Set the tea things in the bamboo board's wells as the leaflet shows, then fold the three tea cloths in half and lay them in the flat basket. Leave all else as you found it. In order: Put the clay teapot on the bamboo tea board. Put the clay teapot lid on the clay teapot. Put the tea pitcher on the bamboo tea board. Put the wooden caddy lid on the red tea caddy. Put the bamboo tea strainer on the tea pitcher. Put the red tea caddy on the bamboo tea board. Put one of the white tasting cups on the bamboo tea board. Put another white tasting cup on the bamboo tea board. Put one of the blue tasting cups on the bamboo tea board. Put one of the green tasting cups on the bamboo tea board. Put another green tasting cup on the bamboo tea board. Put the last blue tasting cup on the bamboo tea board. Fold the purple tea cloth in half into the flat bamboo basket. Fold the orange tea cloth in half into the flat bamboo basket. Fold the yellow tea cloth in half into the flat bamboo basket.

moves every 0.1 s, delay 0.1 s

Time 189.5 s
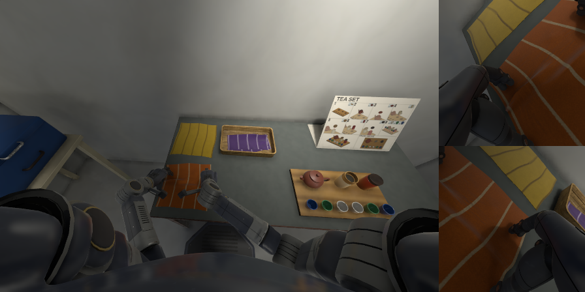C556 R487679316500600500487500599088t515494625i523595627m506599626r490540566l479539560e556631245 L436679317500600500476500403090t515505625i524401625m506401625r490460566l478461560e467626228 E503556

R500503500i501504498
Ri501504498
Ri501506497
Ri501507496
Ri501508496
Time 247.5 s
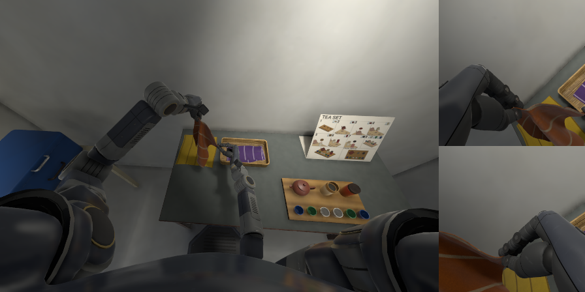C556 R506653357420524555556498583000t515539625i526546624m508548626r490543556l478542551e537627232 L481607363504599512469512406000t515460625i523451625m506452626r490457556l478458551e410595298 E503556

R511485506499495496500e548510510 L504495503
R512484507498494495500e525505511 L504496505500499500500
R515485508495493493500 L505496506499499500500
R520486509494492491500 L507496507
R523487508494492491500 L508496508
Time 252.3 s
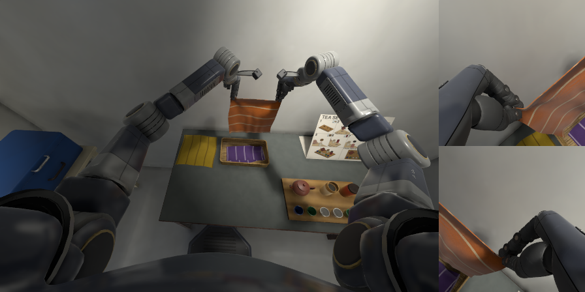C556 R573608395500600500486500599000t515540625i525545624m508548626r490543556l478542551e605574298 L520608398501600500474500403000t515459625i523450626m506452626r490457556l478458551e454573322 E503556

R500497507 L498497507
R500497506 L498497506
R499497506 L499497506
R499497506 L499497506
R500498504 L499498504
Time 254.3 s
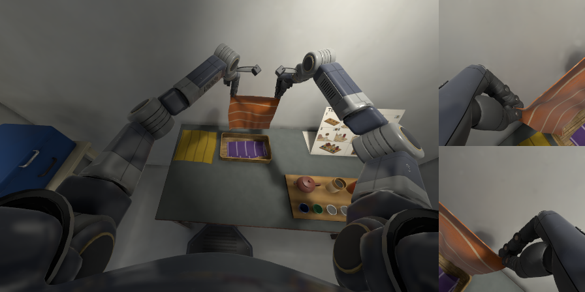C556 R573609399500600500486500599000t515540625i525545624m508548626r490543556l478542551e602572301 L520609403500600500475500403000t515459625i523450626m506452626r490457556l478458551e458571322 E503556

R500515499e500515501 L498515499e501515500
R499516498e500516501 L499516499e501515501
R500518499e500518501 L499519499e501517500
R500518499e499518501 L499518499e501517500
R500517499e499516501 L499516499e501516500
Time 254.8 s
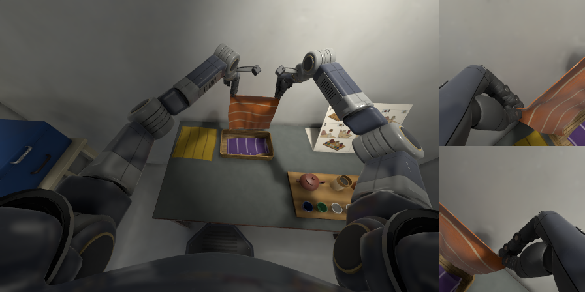C556 R573608399500600500486500599000t515540625i525545624m508548626r490543556l478542551e602572301 L520609403500600500475500403000t515459625i523450626m506452626r490457556l478458551e458571322 E503556

R500516499e500516501 L499516499e501515500
R500517498e500517501 L499518498e501517500
R500516499e500517501 L499517498e501517500
R500517499e499517501 L499517499e501517500
R499517499e499516501 L499516499e501516500
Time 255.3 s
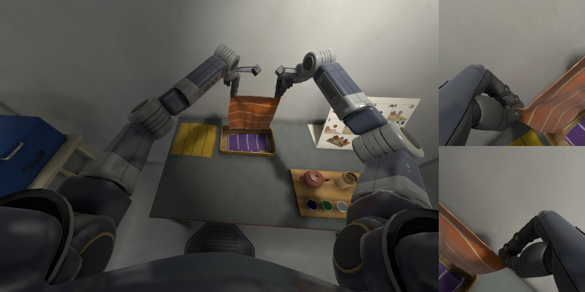C556 R573608399500600500486500599000t515540625i525545624m508548626r490543556l478542551e602572301 L520609403500600500475500403000t515459625i523450626m506452626r490457556l478458551e458571322 E503556

R499516498e500516501 L499516499e501515500
R500516499e500516501 L499516499e501516500
R500514499e500515501 L499514499e501515501
R500509499e500512502 L499509499e501511501
hold
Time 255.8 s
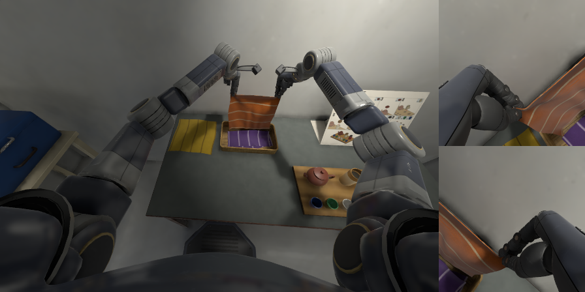C556 R573607399500600500486500599000t515540625i525545624m508548626r490543556l478542551e603571301 L520607403500600500475500403000t515459625i523450626m506452626r490457556l478458551e458569323 E503556

hold
hold
L499502498
hold
hold
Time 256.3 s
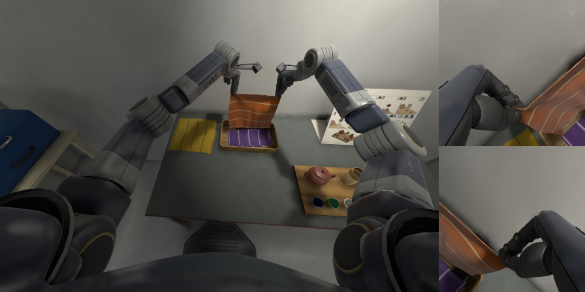C556 R573606399500600500486500599000t515540625i525545624m508548626r490543556l478542551e603571301 L520606403500600500475500403000t515459625i523450626m506452626r490457556l478458551e458569323 E503556

hold
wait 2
R500505500 L499505500
R500509501 L498509501500499501500
R499512499500500499500 L498512499
R499513495 L498513496
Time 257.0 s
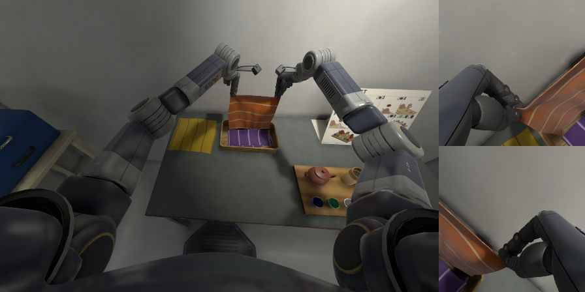C556 R573609400500600500486500599000t515540625i525545624m508548626r490543556l478542551e602572301 L520609403500600500475500403000t515459625i523450626m506452626r490457556l478458551e458571322 E503556

R500513491 L498513492
R500512488 L498512488
R500512486 L498512486
R499511487 L498512487
R499511487 L498512487
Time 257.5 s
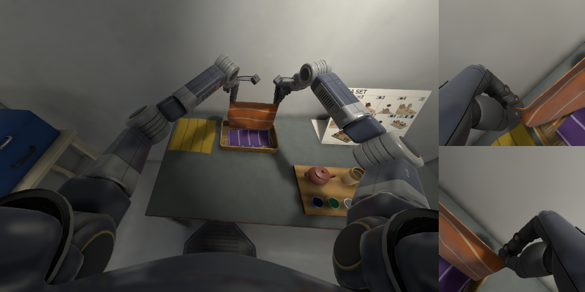C556 R572616394500600500487500599000t515540625i525545624m508548626r490543556l478542551e605577297 L519616398500600500475500403000t515459625i523450626m506452626r490457556l478458551e453577321 E503556

R500512487 L498512487
R500512486 L498511487
R499512486e507506490 L498512487
R499512487 L498512487
R499512487 L498512487
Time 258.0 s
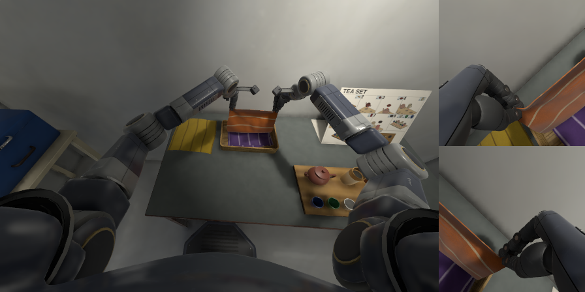C556 R572621388500600500487500599000t515540625i525546624m508548626r490543556l478542551e608581292 L519621392500600500476500403000t515459625i523450626m506452626r490457556l478458551e450581320 E503556

R500511486 L498511487
R500511486 L498511487
R500511486 L499511486
R499511486 L498512486e493507496
R499511487 L498512487e493505497
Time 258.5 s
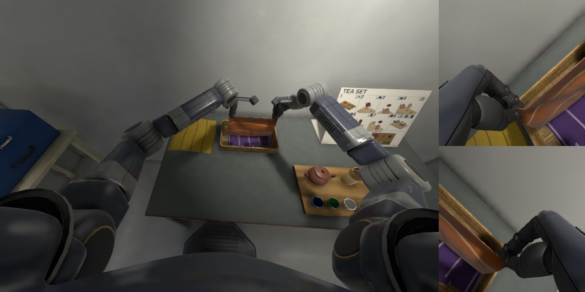C556 R572627382500600500487500599000t515540625i525545624m508548626r490543556l478542551e610586287 L519627385500600500476500403000t515459625i523450626m506452626r490457556l478458551e446587317 E503556

R499511487 L498511487
R500512486 L498511487
R500511486 L498511487
R500511486 L499512486
R499511487 L499511487
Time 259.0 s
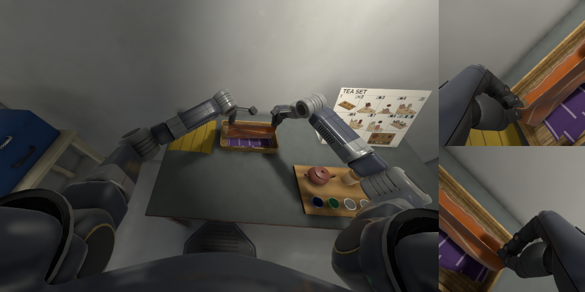C556 R571633374500600500487500599000t515540625i525545624m508548626r490543556l478542551e612592280 L518634378500600500476500403000t515459625i523450626m506452626r490457556l478458551e442592314 E503556

R499512487 L498511487
R499511487e503505489 L498511487
R500510488 L498510488
R500507490 L499508490
R500505494
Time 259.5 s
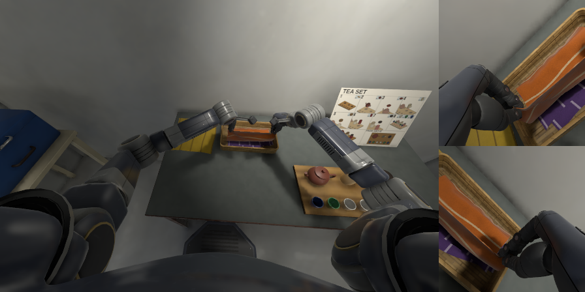C556 R571639368500600500487500599000t515540625i525545624m508548626r490543556l478542551e613595274 L518639372500600500475500403000t515459625i523450626m506452626r490457556l478458551e440596312 E503556

R500502497 L499502498
hold
hold
hold
R501502504499500500500 L500502504
R502505509 L500505509499500500500
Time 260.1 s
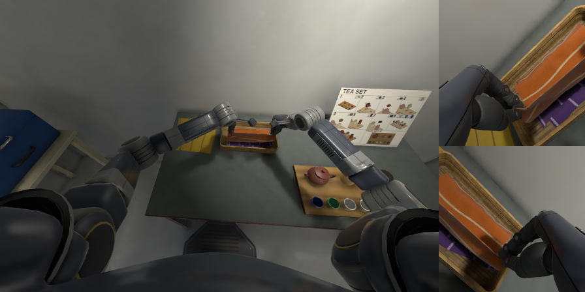C556 R571639369500600499487501599000t515540625i525545624m508548626r490543556l478542551e613595275 L518640372500600500475500403000t515459625i523450626m506452626r490457556l478458551e441596312 E503556

R502506511499500500500 L501507512498500500500
R503507512498500499500 L502507513498500501500
R503507513498500499500 L502506512
R502507513 L502507512499500500500
R502507512499500500500 L501508513498500500500
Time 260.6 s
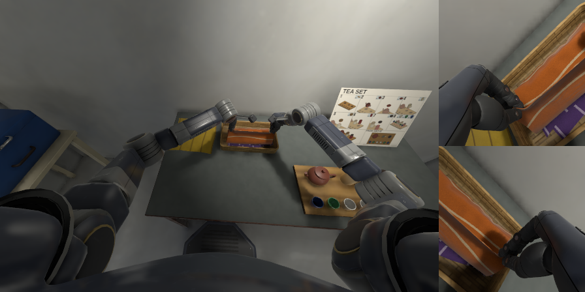C556 R572643375500600496487504599000t515540625i525546624m508548626r490543556l478542551e610594281 L519643378499600496476496403000t515459625i523450626m506452626r490457556l478458551e445595313 E503556

R502507512498500499500 L501507513
R502507512498500499500 L500507512499501501500
R502508511 L500508511498501501500
R501508511499500500500 L500509511
R501508511498500500500 L501509511499500500500
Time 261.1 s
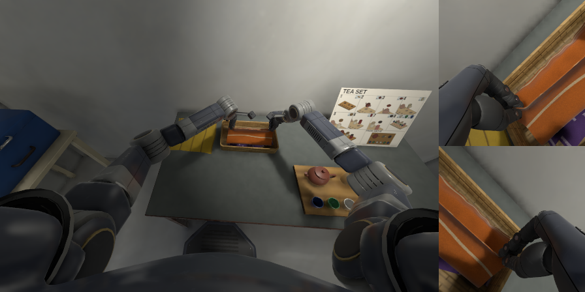C556 R573647382501600493487507599000t515540625i525546624m508548626r490543556l478542551e606593287 L520648385498600493475493403000t515459625i523450626m506451626r490457556l478458551e451592315 E503556

R501509510498500499500e493494513 L500509511498500501500
R501509510498500499500 L500508511
R501508509 L500508509499500500500
R501508508499499500500 L499508508499500500500
R501508507 L499508507499500500500
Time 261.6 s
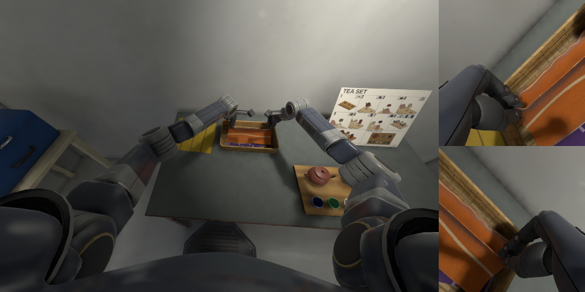C556 R573652387501599489487511598000t515540625i525546624m508548626r490543556l478542551e601591293 L520652390497599490475489404000t515459625i523450626m506451626r490457556l478458551e458590316 E503556

R500508506499500499500 L500508507499500500500
R501508506 L500508506499500501500
R501508506499500500500 L500508505499500501500
R501507505499500500500 L500507505499500500500
R500506504499500499500 L499506505499500500500
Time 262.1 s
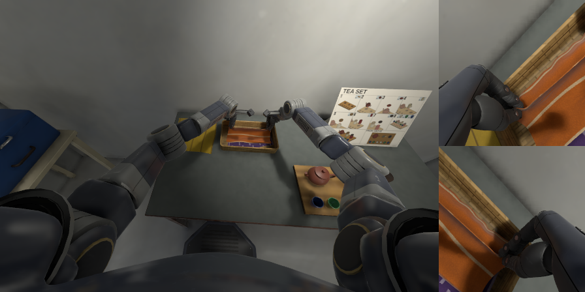C556 R574656390502599487487513598000t515540625i525546624m508548626r490543556l478542551e597591297 L520656394496599487476486404000t515459625i523450626m506451626r490457556l478458551e466588316 E503556

R500504502 L499504502
hold
hold
hold
R500502499 L498503499501500500500
R500504499501500500500 L499505499
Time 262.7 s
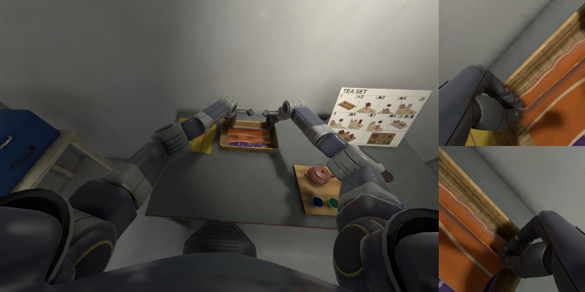C556 R574657391502599486487514598000t515540625i525546624m508548626r490543556l478542551e596591298 L520657394496599487476486404000t515459625i523450626m506451626r490457556l478458551e467587315 E503556

R500505498 L499506498501500500500
R500505497501500500500t503523490m497489493 L499505498t502477490m499511494
R500504498t502515494i497498499m498495496r500499502l500499501 Lt501485493i499506497m500505496r500501502l500501501
Rt501500498i499510502m499507499r500499504l501497503 Lt500500498i500493500m500493499r500502505l501501503
Rt501489500i499515501m500517500r501497507l501498507 Lt499511500i501486500m500485500r500504507l501502507
